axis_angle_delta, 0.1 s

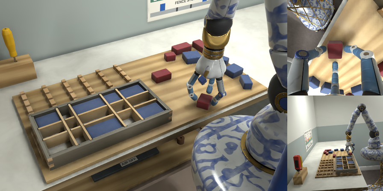R 359 -46 843, 0 0 -100, 100 7 0, 54, tips 0 -34 147, 30 18 147, -30 18 147. Base. Camera -208 515 1427, 69 -40 -60, -50 -87 0

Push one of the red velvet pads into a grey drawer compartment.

position: 0.0 0.0 -0.5; rotation: -0.53 0.82 0.20 0.2; gripper: 4.0; thumb: 0.0 0.5 0.0; index: -0.9 -0.5 0.0; middle: 0.7 -0.4 0.0
